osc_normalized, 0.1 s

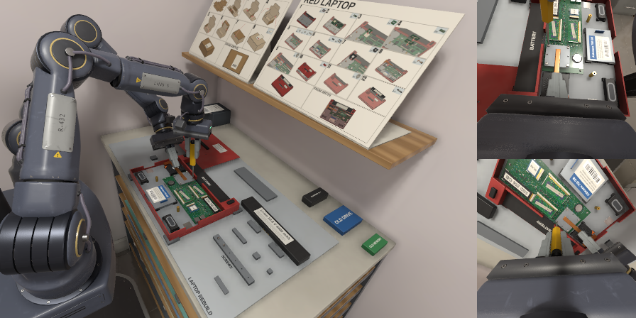R 472 22 142, 0 0 -100, -71 70 0, 16. L 449 113 49, 0 -71 -70, -100 -1 0, 0. Base. Camera 134 -632 620, 53 64 -55, 81 -58 10

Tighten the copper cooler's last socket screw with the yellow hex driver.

[0.003, -0.002, 0.000, -0.003, 0.003, 0.346, 1.00, 0.000, 0.000, 0.000, 0.000, 0.000, 0.000, 1.00, 0.000, 0.000, 0.000]
